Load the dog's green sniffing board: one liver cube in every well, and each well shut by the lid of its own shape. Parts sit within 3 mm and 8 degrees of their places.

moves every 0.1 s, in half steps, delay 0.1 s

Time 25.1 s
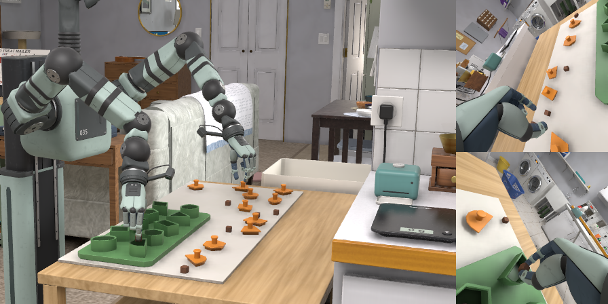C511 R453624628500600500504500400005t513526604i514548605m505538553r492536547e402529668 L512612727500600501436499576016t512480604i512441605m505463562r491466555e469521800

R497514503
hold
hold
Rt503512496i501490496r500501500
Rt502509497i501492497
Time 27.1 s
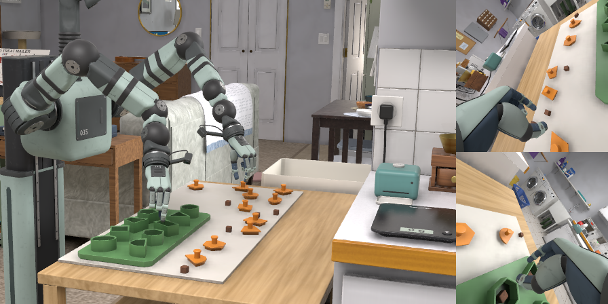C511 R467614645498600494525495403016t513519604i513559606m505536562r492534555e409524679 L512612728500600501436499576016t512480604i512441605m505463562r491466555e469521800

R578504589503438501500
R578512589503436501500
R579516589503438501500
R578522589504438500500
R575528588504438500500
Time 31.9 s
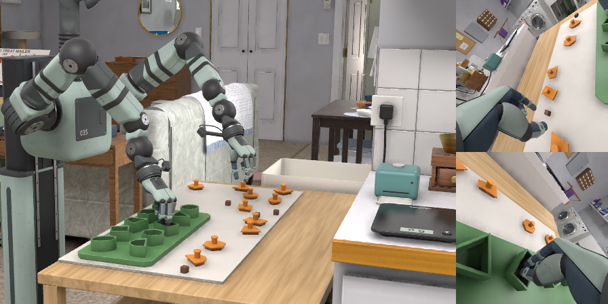C511 R465627668500600500566499425000t513531605i514543605m506536563r492534555e408524678 L512612727500600501436499576016t512480604i512441605m505463562r491466555e469521800

Rt500505498i501495498m500500499 L497500503
R500494504t500505498i501493498r500500499 L497500510t500501500i500499500
R500472504t500499499i500500499 L504500531
R506452500500498500500t500490500i499511501r499500500 L508502557
R531452487t500485500i498517500m500500501r500500501 L512504583
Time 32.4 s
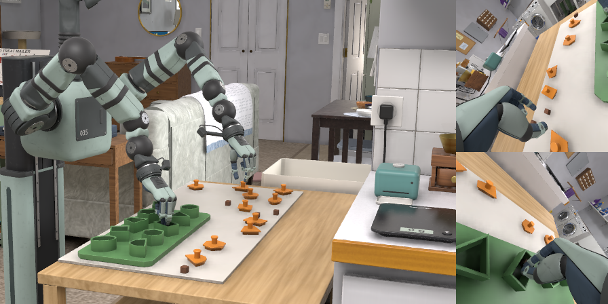C511 R465625668500600500566500425000t512533604i514543605m506536562r492534555e407522678 L512612730500600501436499577017t512481604i513440605m505463562r491466555e469521802

R556466473500498500500i498519501 L515508600
R569482463500496500500i499514499 L519514605
R574494459i500505499 L518518603
R573502462500498500500 L517522601500502500500
R571508462500496500500 L516526602
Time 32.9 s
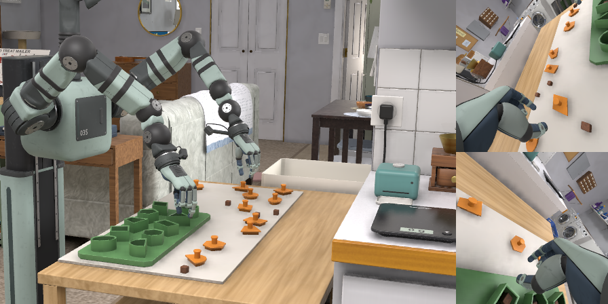C511 R479618660500600500568500427018t512519604i512561606m506536563r492534556e408523679 L517614754500600501435499576017t512481604i513440605m505463562r491466555e469521821

R569518463 L514540598
R560528467497498499500 L514548583
R537536480497498499500 L509550555e520540518
R515536494 L504542526e521532498
R500522500 L498524512
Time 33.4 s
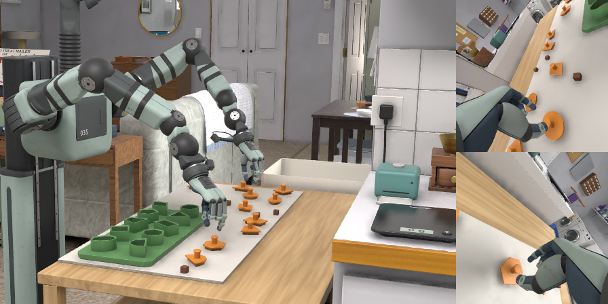C511 R496623652499600500570500429018t512518604i513560606m506536563r492534556e419536681 L520625776500600501436499577017t512481604i513440605m505463562r491466555e470528837

hold
L497500503
R497498503500500500500
hold
hold
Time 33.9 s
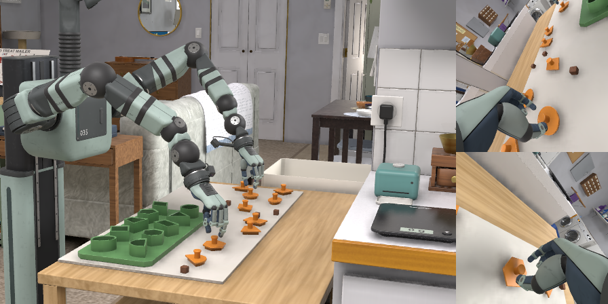C511 R496626651500600500570500429018t512518604i513560606m506536563r492534556e420538681 L520628777500600501436499577017t512481604i513440605m505463562r491466555e471530837

R497512503t500503500i500497500 L499512503t500499500i500503500
R495522504t500505500i500494500 L500522504t500496500i500505500
R497526503t500505500 L502526504i500506500
R497522503t500505500i500494500 L501520502t500496500i500506500
R497512503t500504500i500494500 L499512503t500497500i500506500
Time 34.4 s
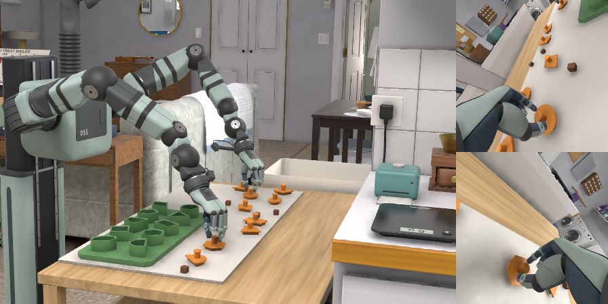C511 R496630651500600500570500429012t512522604i513556606m506536563r492534556e421541681 L520632777500600501436499577012t512478604i513444606m505463562r491466555e473532836

R497504503500500500500t500504500i501494500 Lt500497500i500506500
Rt500504500i501493500 Lt500497500i501506500
Rt500499500i501493500 Lt500497500i501506500
Rt500501499i500496499 Lt500501500i500503499
R497500503t500506498i501494497m500500499r500500499 L499498503t501496499i501506498m500500499
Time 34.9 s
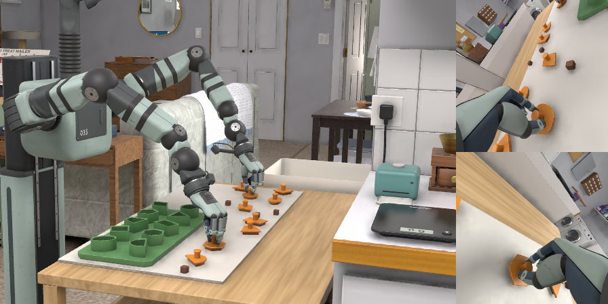C511 R496631651500600500570500429005t513525605i513549607m506536563r492534556e421542680 L520633777500600501436499577006t513475604i513451606m505463562r491466555e473533836

R493486505t501512497i502491496m500500497r500500498 L496484500t501491497i502509496m500500497r500500498
R486470503t501514496i502489495r500500497 L490468491t501487496i502510496
R475458502500498500500m500500497 L475452469t501488497m500500497r500500497
R461458501500496500500m500500497r500500498 L458444444i501510496m500500497
R454464499499494498500r500500498 L443448418500502500500r500500498
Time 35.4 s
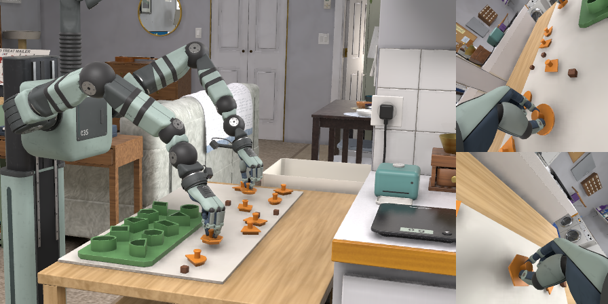C511 R494626651499600500571500429003t512527604i513548605m506537560r492534553e418537680 L518627773500600501436499577004t512474604i514453605m505463559r491466553e471528835

R449470497499492498500t502511497i502488496m500500497r500500498 L431458401m500500497r500500498
R447476498500490500500 L426468394497502499500
R446480500500490500500m500500497r500500498e454482467 L426474392497502499500m500500498r500500498e494480401
R444484501500490500500 L425482390m500500498r500499498
R442486502499492498500 L424490388498502501500
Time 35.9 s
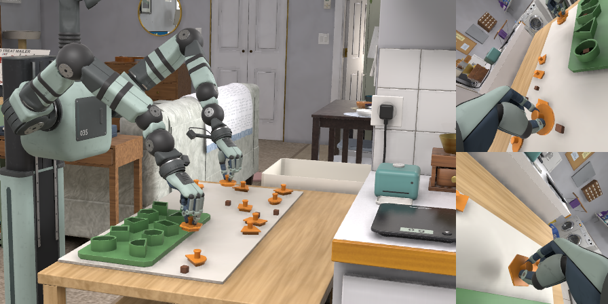C511 R481619650501600499576499435003t513527604i513548605m506537556r492534550e406526673 L501616747501600500437501578004t512474604i513453605m505463556r491466550e468518817

R442490500499492498500m500500498r500501498 L424496388497502499500m500500498r500499498
R442494500500490500500 L426504394
R442498500500490500500 L432512402497502499500
R446504500498492501500 L443522418
R458516504500492500500m500501499r500501499 L463530446499502498500t502489497m500499499r500499499
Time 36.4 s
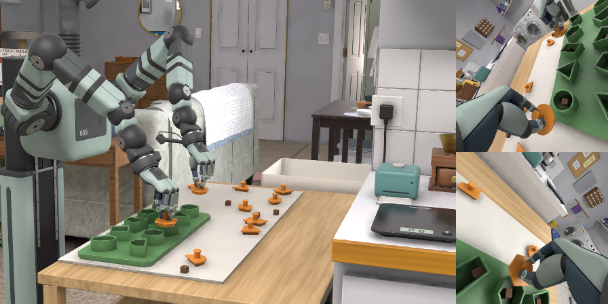C511 R465616648502600499581498442003t513527604i513548605m506537553r492535548e391521667 L482616717501600499439502579004t512474604i513453605m505463554r491465548e461516789

R472524505500494500500 L481532475
R486518503 L494522496
hold
hold
R497498503
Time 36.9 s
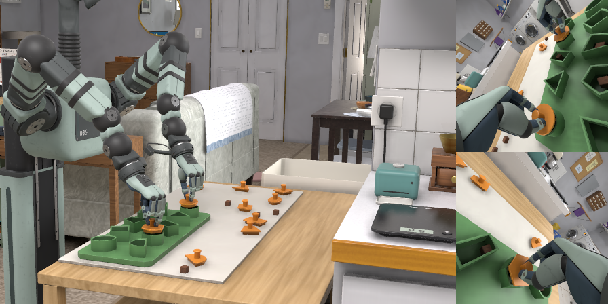C511 R459620648502600498584497445004t513527604i513548605m506538552r492536547e387522664 L477622709502600498440502580004t513474604i513453605m505462553r491464547e459521779

L499500503
hold
hold
R501500502502502499500 L507510508487504536500t501497499i501506498
R500500500504502498500 L518514512476506564500
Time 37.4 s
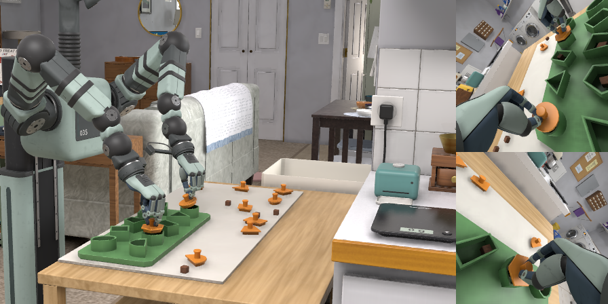C511 R459620648502600498584498445004t513527604i513548605m506538552r492536547e387522664 L477621709502600498439503579000t512467602i514458603m505462553r491464547e459520779

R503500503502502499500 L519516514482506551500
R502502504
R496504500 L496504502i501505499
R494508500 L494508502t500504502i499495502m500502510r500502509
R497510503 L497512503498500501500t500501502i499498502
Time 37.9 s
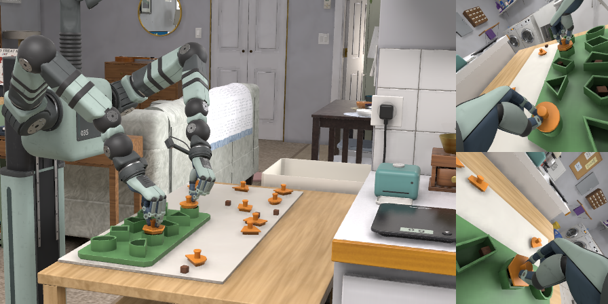C511 R459621648502600500583498444004t513527604i513548605m506538552r492536547e386522663 L479624710471595488442493581000t512468602i515459603m505462553r491464547e472529792

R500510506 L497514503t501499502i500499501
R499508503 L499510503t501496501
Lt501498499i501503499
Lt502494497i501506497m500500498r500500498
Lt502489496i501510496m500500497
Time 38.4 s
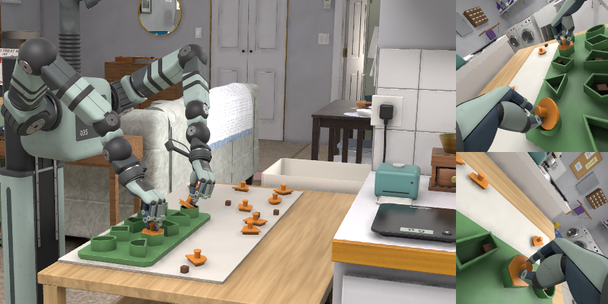C511 R459623648503600500583498444004t513527604i513548605m506538552r492536547e387523663 L479625710471595487442493581000t512469605i514457605m505464563r491466556e472530792

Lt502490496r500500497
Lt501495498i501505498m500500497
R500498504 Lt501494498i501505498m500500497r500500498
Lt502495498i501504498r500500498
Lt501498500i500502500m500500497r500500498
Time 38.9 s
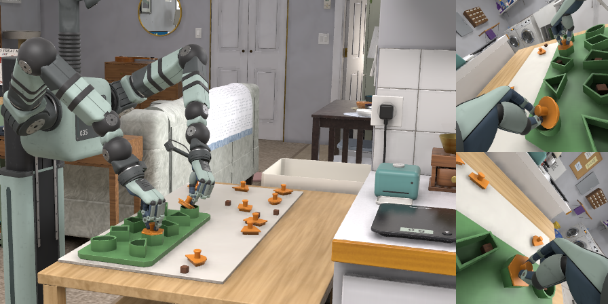C511 R459623648503600500583498444004t513527604i513548605m506538552r492536547e387523663 L479626710471595487442493581000t512467603i514459604m505464558r491466552e472530792

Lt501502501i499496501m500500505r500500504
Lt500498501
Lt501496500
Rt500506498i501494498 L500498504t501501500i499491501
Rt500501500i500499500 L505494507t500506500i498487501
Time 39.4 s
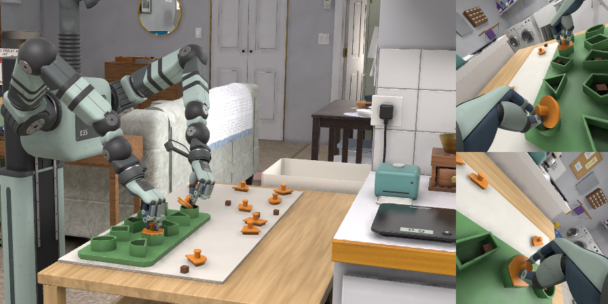C511 R459623648503600500583498444004t513527604i513548605m506538552r492536547e387523663 L479626710471595487442493581000t512467605i514457605m505464562r491466556e472530792

Rt500499500i500501500 L511488511501500497500t500510500i498486500
R500500504 L513482512502500495500t500512500i499487499
Rt500499500i500501500 L508474510504500490500t501510500i500490498
L500470504507500484500t500506500i500494499e481480480
R497496503t500495500i499505500m500500501 L486470497510500481500t500503500
